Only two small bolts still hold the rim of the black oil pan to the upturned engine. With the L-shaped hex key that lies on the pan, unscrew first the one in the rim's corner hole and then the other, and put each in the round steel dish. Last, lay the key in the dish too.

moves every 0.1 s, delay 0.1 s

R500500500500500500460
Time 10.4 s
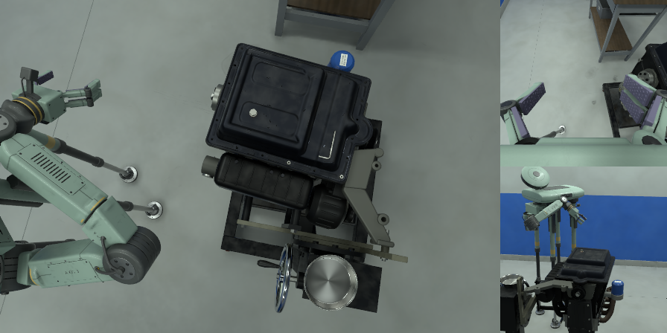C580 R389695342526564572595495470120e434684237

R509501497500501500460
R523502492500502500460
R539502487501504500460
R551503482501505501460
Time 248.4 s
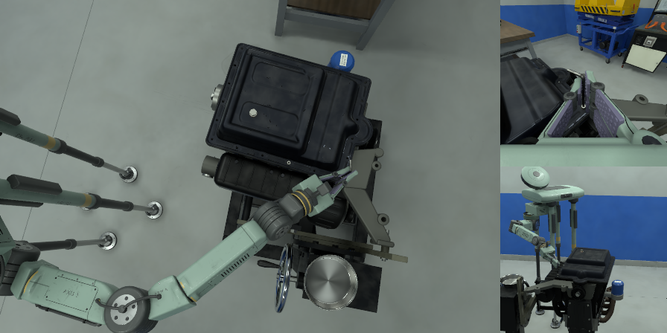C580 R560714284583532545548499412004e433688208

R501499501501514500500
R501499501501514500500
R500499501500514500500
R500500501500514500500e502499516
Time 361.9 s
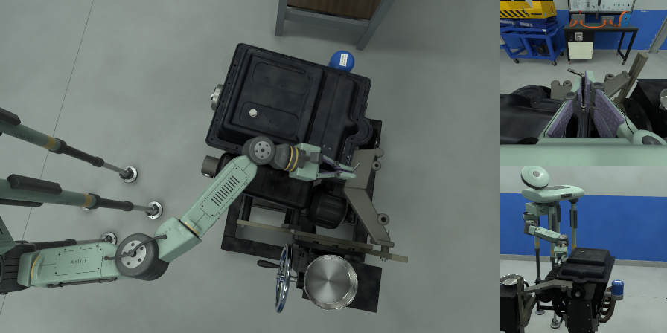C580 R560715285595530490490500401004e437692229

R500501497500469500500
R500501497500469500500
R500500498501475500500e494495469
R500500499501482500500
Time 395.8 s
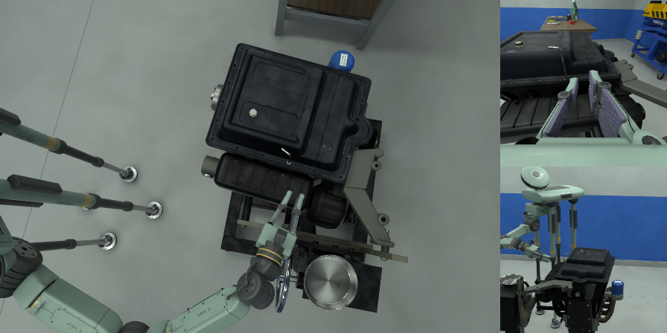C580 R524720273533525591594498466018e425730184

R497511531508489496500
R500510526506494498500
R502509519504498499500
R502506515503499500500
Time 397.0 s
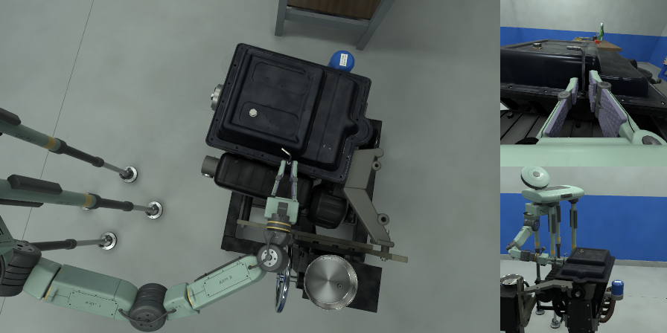C580 R524726292519511598598495481013e430737199

R501501506
R501501504
hold
hold
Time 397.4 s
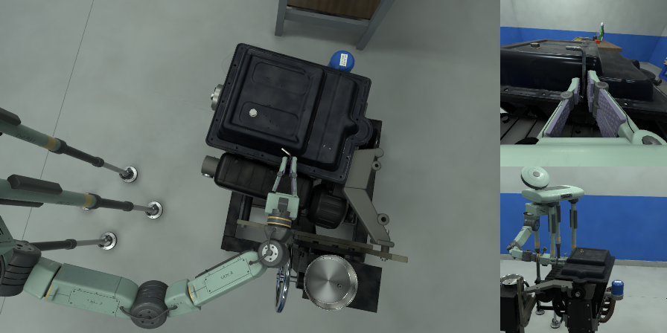C580 R524727293520511597598495481012e430737200

R500500500500500500488
hold
hold
hold
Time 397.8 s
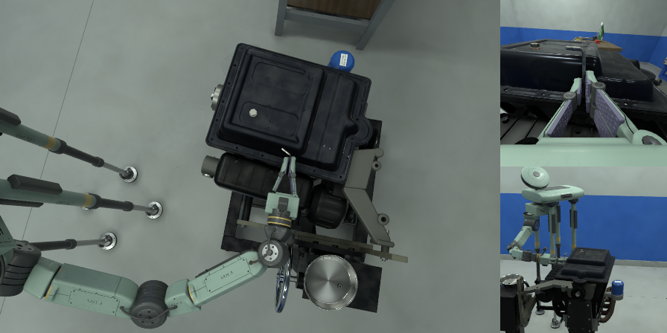C580 R524727293520511597598495481004e430737200

hold
hold
hold
hold
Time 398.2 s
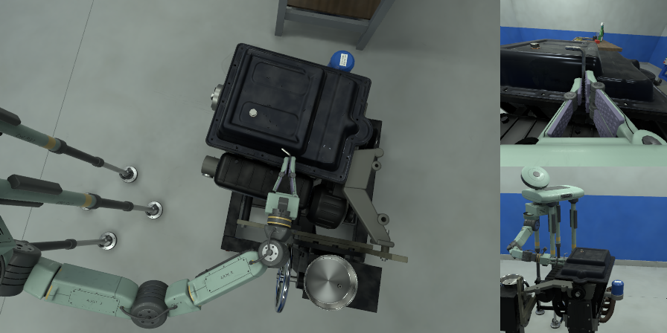C580 R524727293520511597598495481004e430737200

R500498500
R500497500
R500494500
R500493500499501500500
R500491497495504499500
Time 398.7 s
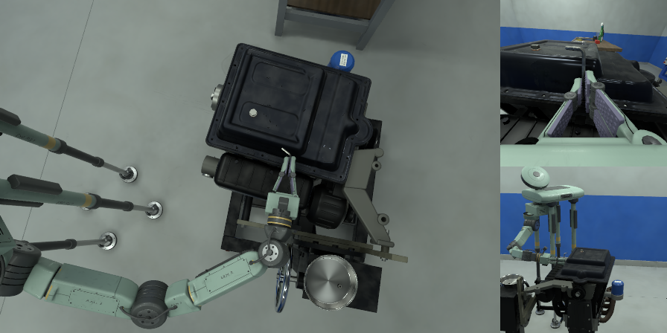C580 R524725294520511597598495481004e430736200

R499490493491508497500
R498489489484513495500
R497490488479517494500
R497492488475520492500
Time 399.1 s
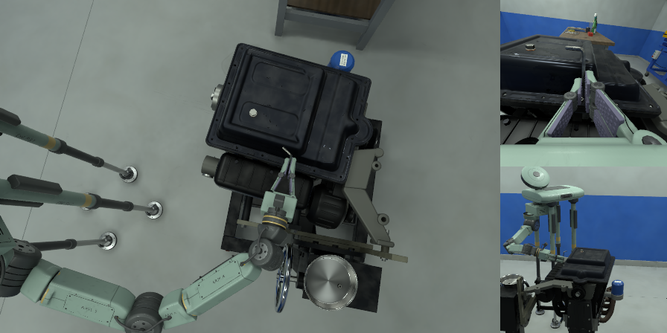C580 R524721290535527590594486468004e428723187

R496495488473521492500e490422478
R496496488472522492500e490417495
R496496489472522492500e491420512
R497497490470521491500e497439525
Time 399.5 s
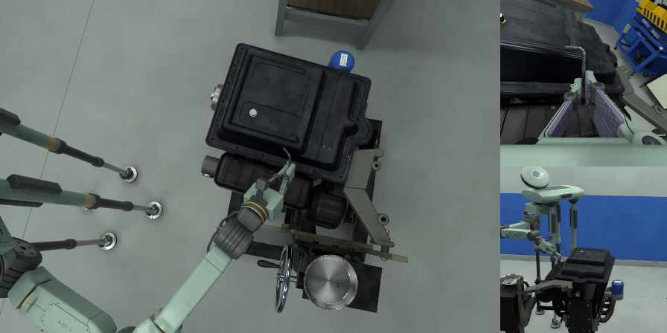C580 R522719285563551559578459452004e423689183

R498497492468518491500e507471532
R499500494467515492500e514492536
R499501496466514492500e516496543
R499503497467512493500e516500545
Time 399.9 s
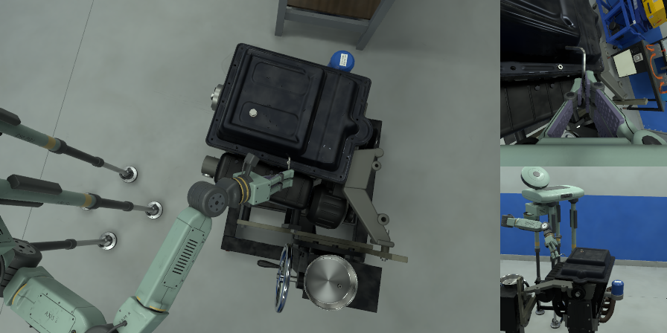C580 R521719282579559515560430462004e427681197

R498504499470511494500
R499506500477508496500
R499506502483506497500
R500507502490504499500
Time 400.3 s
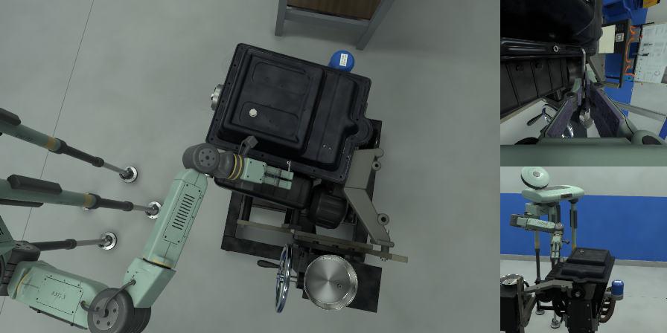C580 R521720282583552481550415486004e431679213

R500507502495502500500
hold
hold
R500500500500500500500
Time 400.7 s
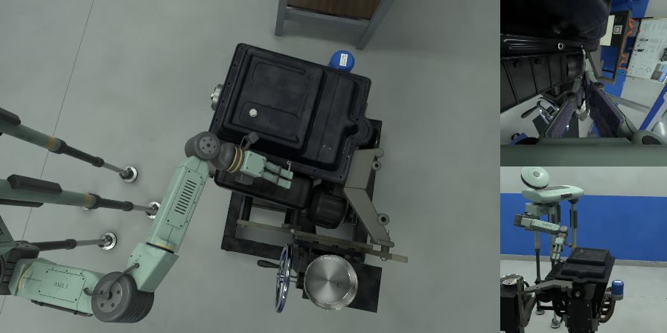C580 R521722282583550475549414491004e432680216

hold
R500501500
R500502501
R500503502
R500504502
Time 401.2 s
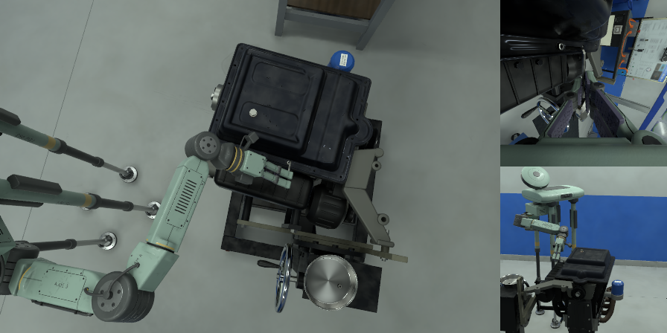C580 R521723283583550475549413491004e432680216

R499504501
R499503500
R500502500
R501502500
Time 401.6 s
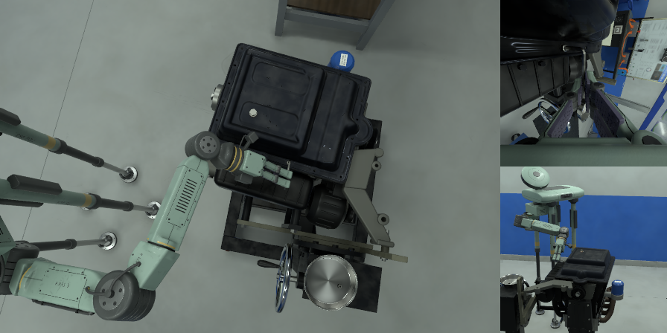C580 R520724283583550475549413491004e432681216

R500502500
R500500500
hold
hold
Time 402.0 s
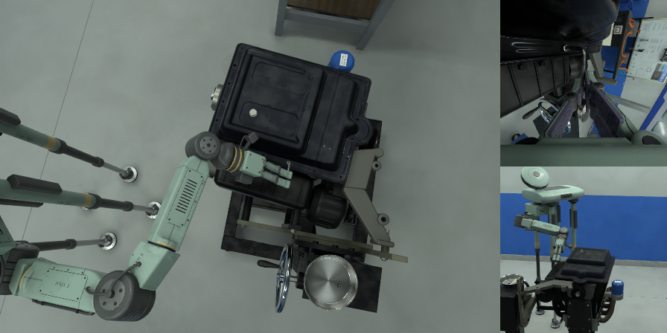C580 R521724283583550475549414491004e432681216

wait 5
R499500500
hold
R500501500
R500502500
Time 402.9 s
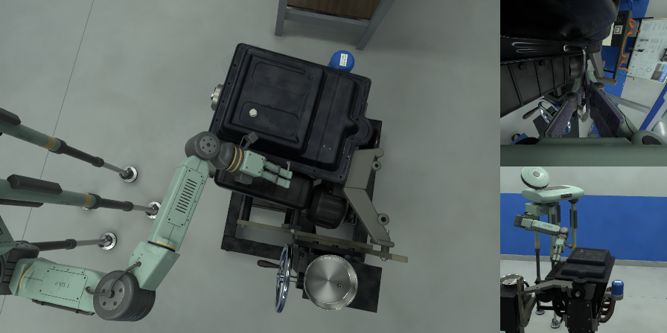C580 R520724283583550475549413491004e432681216

R500502500
R500503500
R500500500
hold
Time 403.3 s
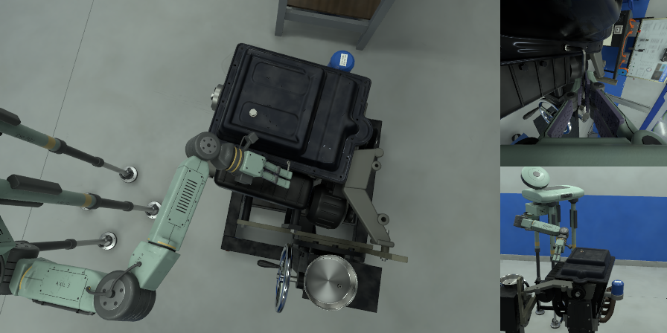C580 R520725283583550475549414491004e432681216

hold
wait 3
R500500500500501500500
R499501501500502500500
R499502501500503500500
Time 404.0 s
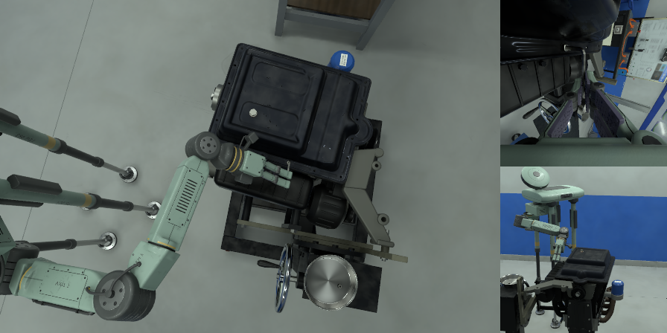C580 R520724283583550475549414490004e433681217

R499502501500503500500
R500501500500500500500
R501501500500497500500
R502501500500496500500
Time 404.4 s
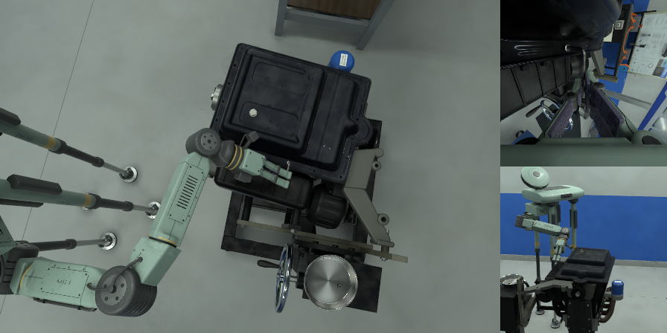C580 R520725283582550473549413489004e433681217

R502501500500496500500
R501501500500498500500
R500501501500501500500
hold
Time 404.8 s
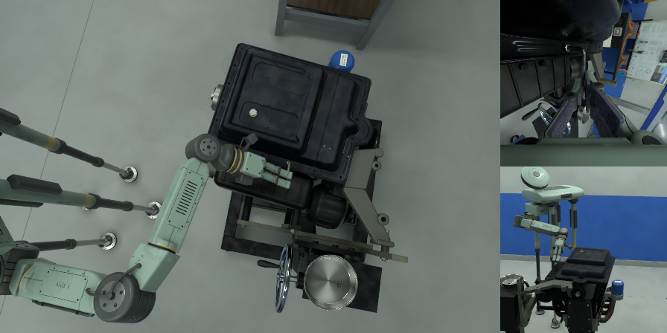C580 R521725283584550476549413491004e433681216

hold
R500501500
hold
hold
R501501500500498500500
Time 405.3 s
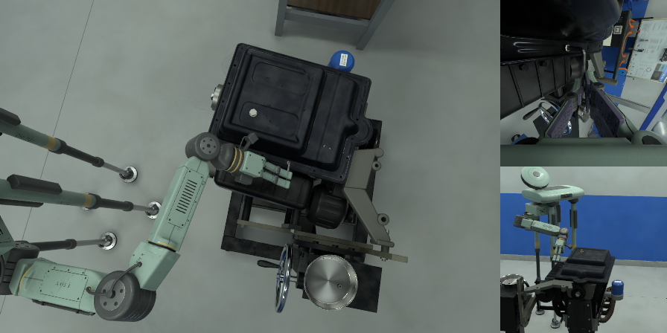C580 R520725283583550476549413491004e433681216

R503501499500496500500
R504501499500495500500
R505501498499496500500
R506502498499496500500
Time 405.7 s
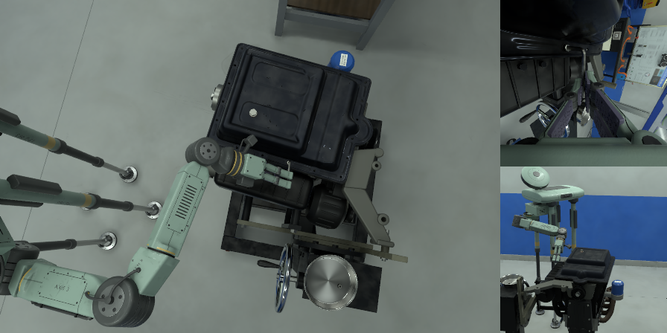C580 R521725282585550481549413493004e432681213

R508502498499495500500
R510502498499492500500
R512502498499489499500
R513502498499486499500
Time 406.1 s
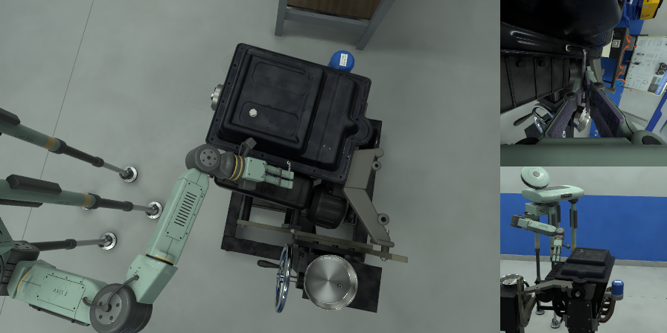C580 R522725282586550490550414498004e431681208

R515502498499486499500
R513501498498491499500
hold
hold
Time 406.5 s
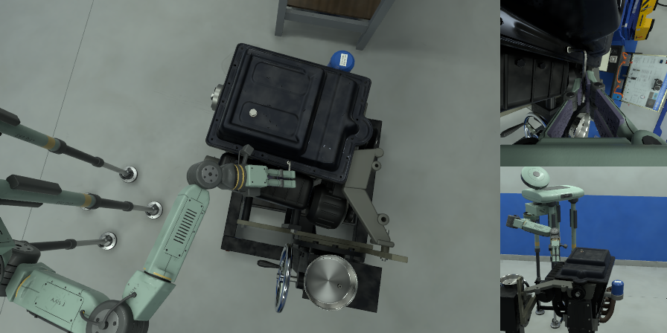C580 R523726282586550502550414502004e429682202

R512500498496498499500
R514501497496497499500
R516501497
R517500497497496498500
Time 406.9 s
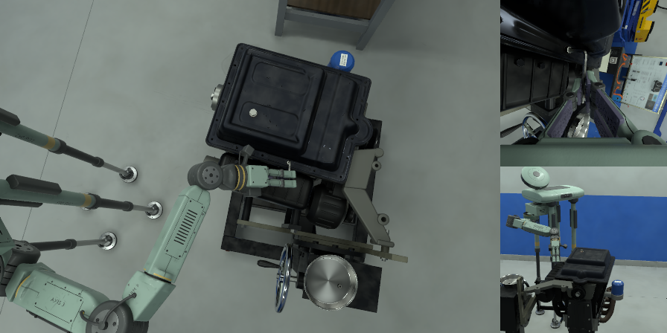C580 R524726282586551503551414503005e430682202

R517499498497493498500
R516497498496491498500
R514497497496493498500
R513496497
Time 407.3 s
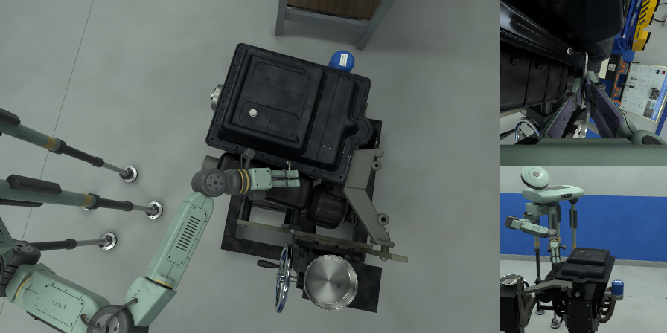C580 R526727283586550511549413507005e429684199

hold
hold
R509496498498500499500
R505497498499500500500
R502498499499499500500
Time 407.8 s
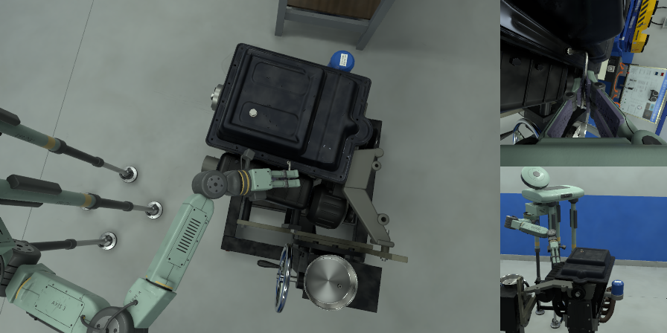C580 R526727283586550511550413506005e429684198

R499498500498498499513
R499498500
hold
R500500500
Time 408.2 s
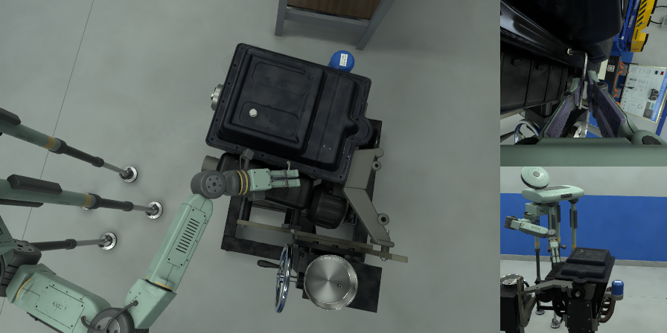C580 R526726283586549512549413507018e429684198

hold
hold
R499501499500502505500
R498501497501503510495
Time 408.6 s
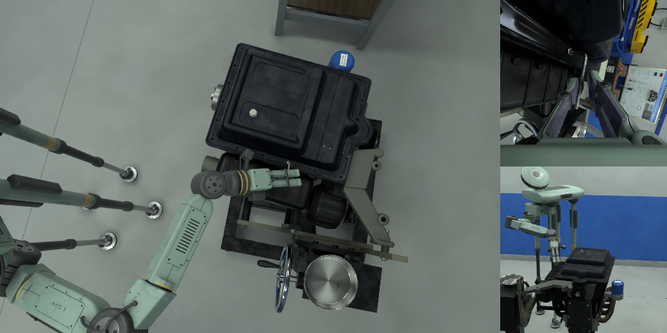C580 R525727283586550511550414508019e429683198

R497500496502504514500
R496501495502506518500
R496501496502506520500
R497500496502506521500
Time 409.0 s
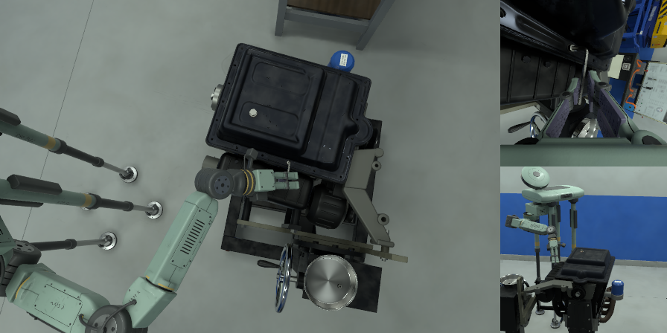C580 R524727281573568507568427501014e429681202

R497500495502506521500
R497499495502507520500
R497499495502507520500
R498498496502506519500
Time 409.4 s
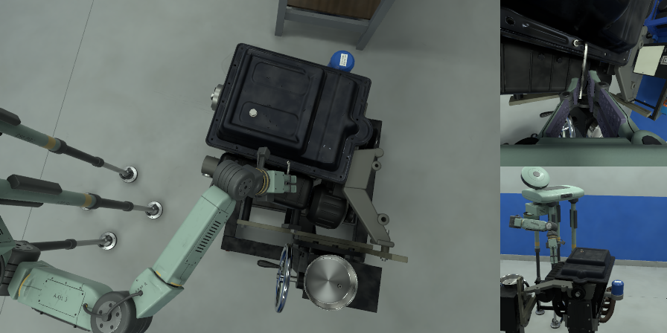C580 R523727279550586505586450491014e432683211

R498499496502505516500
R498499498502503512486
R499500499501502506500
hold
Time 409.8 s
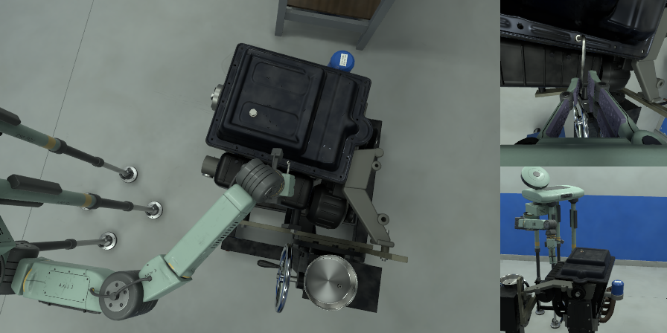C580 R522726278530595506594471484011e434684219

hold
hold
hold
hold
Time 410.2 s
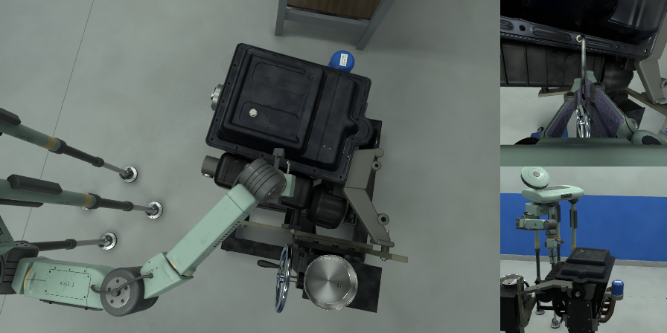C580 R522726278530595506594471483004e434684219

hold
hold
hold
R502499498499498500500
R504499498499496500500
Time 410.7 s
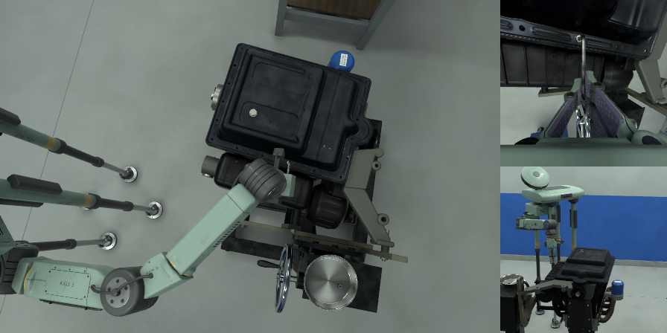C580 R522726278530595506594471484004e434685219

R506499498499496500500
R508500498500496499500
R510500498500496498500
R512500498500495498500
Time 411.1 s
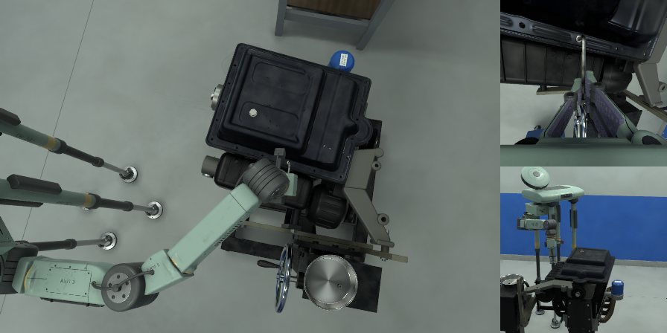C580 R523726278529596506595472490004e434685222

R514501498500493498500
R516501498500491497500
R518502498500490497500
R518502499500489496500
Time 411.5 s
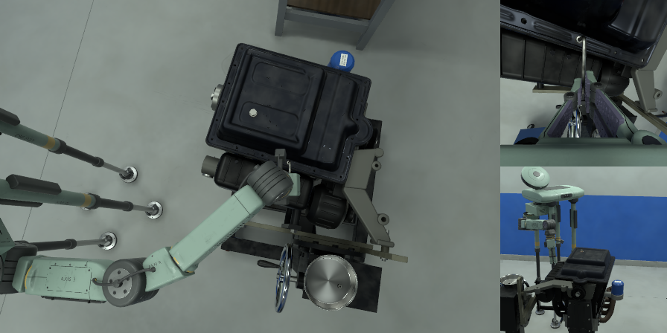C580 R525725278527596509596473500004e435686224

R519502500500488495500
R518502500499489494500
R515502500499494495500
hold
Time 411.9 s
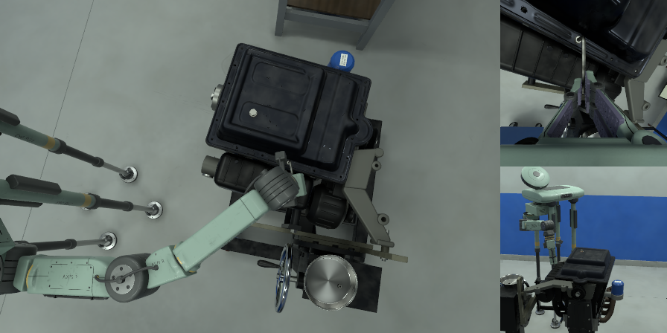C580 R528725278528595513594470516004e435687226

hold
hold
R512502500500496496500
R514502501500491494500
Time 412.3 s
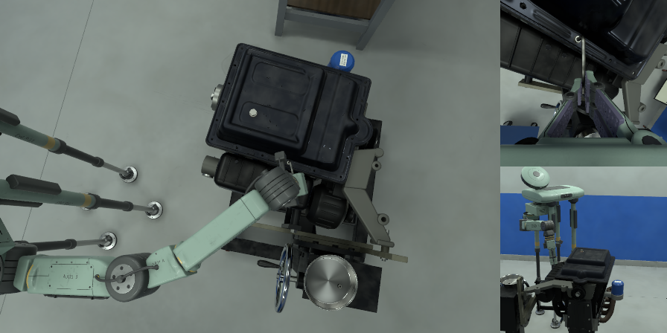C580 R528725278528595513594470517004e435688226

R515502502500488492500
R516502503501486490500
R516502504501485488500
R515502505502484486500
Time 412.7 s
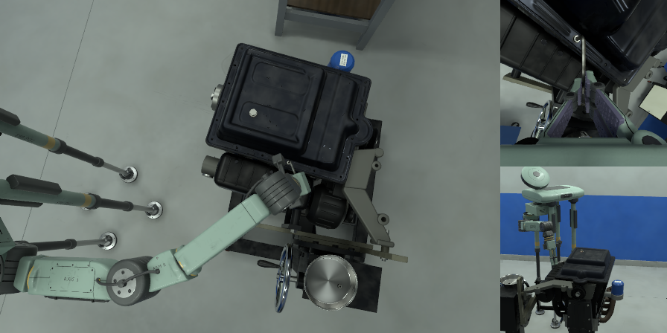C580 R532726279534592520585461535004e436689221

R514502505503484484500
R513502506505485483500
R512501506507486482500
R510500506508485483500
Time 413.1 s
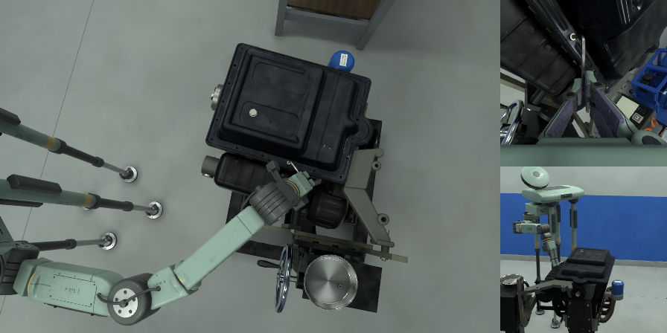C580 R536726282547582533565442550004e435694208

R508500505508486486500
R507500505507488488500
R506500503505491491500
R505501502504494494500
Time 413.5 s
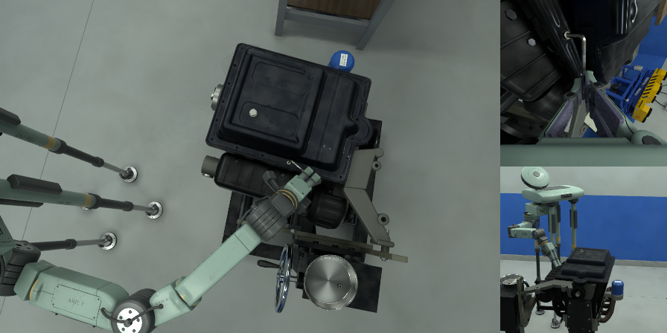C580 R539726285553567551543426553003e434702201

R504501500502497496500
hold
hold
R501501499500500500500
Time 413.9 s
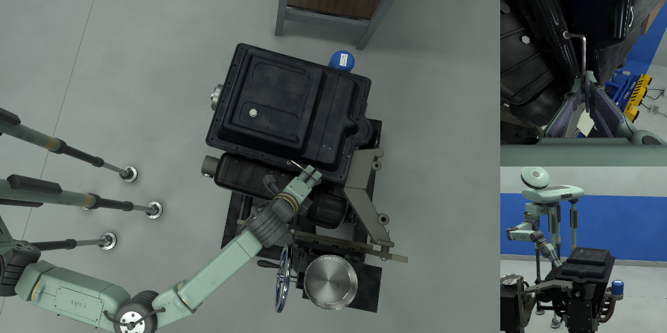C580 R539726285553564556538423552003e434704201

R500501500500500501510
R499500500499500500508
hold
hold
